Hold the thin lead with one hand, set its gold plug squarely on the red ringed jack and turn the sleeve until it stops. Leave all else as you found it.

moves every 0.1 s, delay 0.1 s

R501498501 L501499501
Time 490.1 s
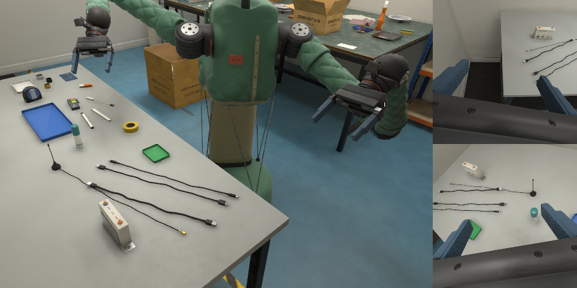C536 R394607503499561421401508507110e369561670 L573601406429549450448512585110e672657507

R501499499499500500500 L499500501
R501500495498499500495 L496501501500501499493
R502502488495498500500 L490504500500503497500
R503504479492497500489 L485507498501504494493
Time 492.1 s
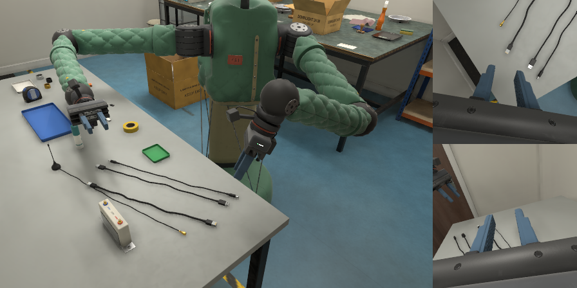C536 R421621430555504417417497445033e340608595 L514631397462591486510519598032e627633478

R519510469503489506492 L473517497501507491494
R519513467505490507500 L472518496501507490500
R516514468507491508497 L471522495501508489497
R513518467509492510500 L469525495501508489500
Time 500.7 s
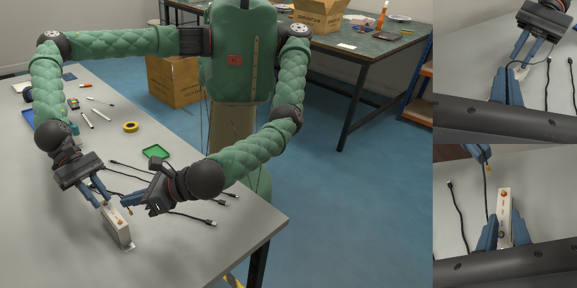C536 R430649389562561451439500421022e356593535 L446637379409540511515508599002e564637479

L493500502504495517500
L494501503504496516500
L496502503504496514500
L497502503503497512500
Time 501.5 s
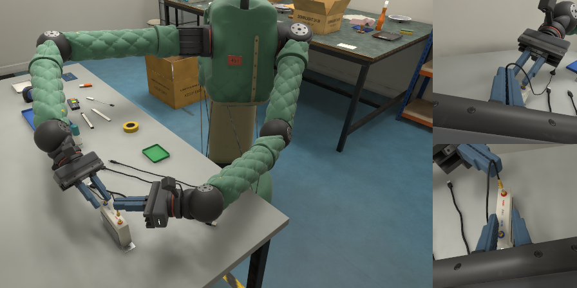C536 R430649389562561451439500421022e356593535 L441639379400505504504500600002e560655486

hold
hold
R499499498500496500500 L502498501500499501500
R497499495500491500500 L502499501
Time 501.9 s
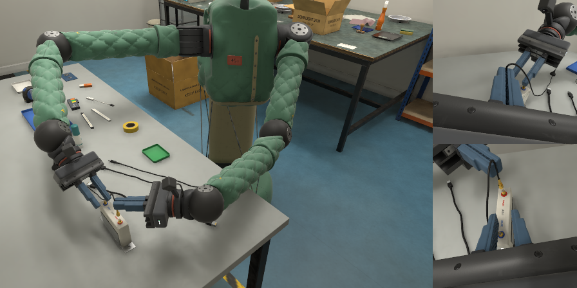C536 R430649389562561452439500421022e356593535 L441639379400504504504501600002e560655486

R497500493500486499500
R497499492500483499497 L501499501
R498498491499480499500 L502500501
R498498490499477499500 L502500501
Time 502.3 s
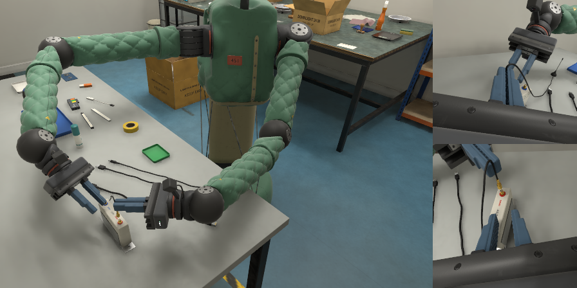C536 R428650385572561466457500410022e359597528 L441640379400504503503500600002e560656486

R501499488500474499500e538511447 L502500501
R504500486500472499500e547511442 L502500501
R508500487500472498500e554512439 L502500502
R509502490500474499500 L502500502
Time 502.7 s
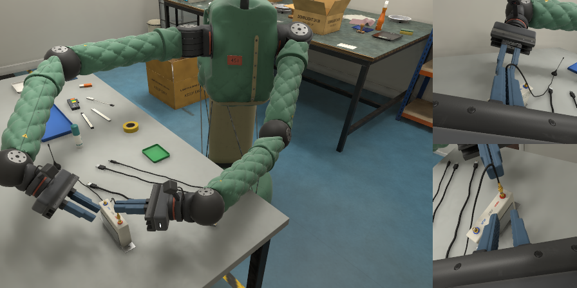C536 R428650379581559494493500400019e371600512 L442641378400504503503500600002e559656486

R510501493500478499500
R511500496500481500500 L502496502500500500500
R510502499500485500500
R509501500500488500500 L501498502
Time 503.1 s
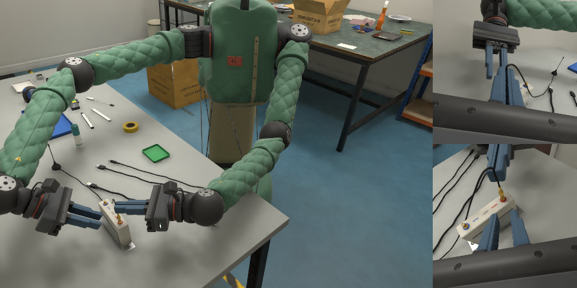C536 R432652376580558519523500403019e387603495 L442641378400504503503500600002e560657486

R505500501500493500500
hold
hold
R501498502
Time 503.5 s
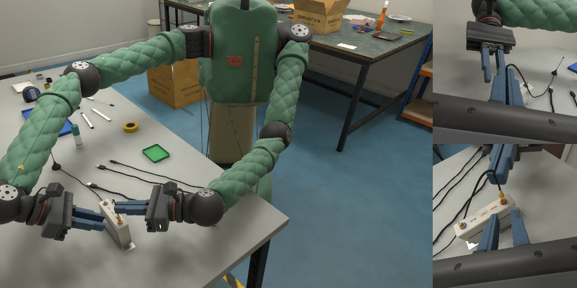C536 R433653376578557525531500405019e394604489 L442642378400504503503500600002e559657486

hold
R502498502500500501497 L502498501
R503498502500499501500 L502498502
R504498502500498500500
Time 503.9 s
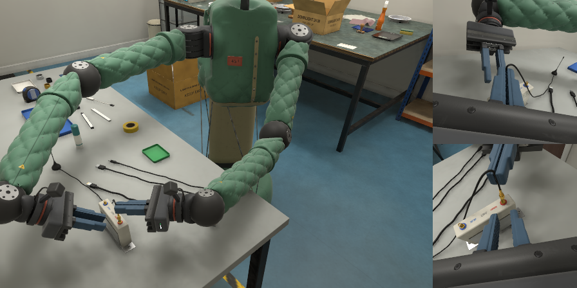C536 R434653376578558525531500405016e394604489 L442642378400504503503500600002e559657486

R506499502500497500500 L502498502500500499500
R508499503500496500500 L502499502
R510498504500493500500
R512498505500492500500 L502499502
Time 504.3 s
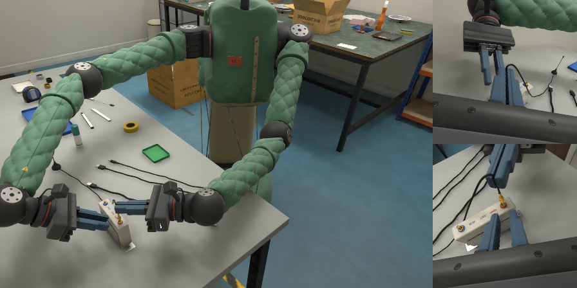C536 R436653376576557529536500407016e396604488 L442642379400505503503500600002e560657486

R513498506500493501500 L502499501
R511498506500496501500 L501500501
R509498506500498500500 L501499502
R508498506 L501498502
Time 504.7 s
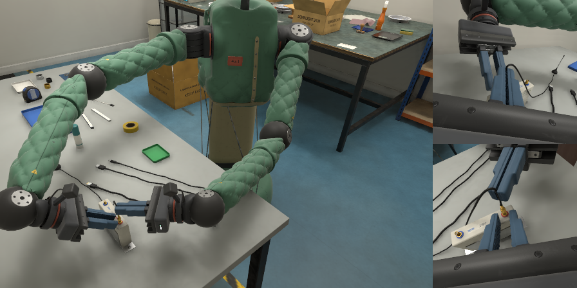C536 R440653377573558536543500410016e399604486 L442643378400505503503500600002e560657486

R506498505
R504498503 L502498502
hold
R502498502
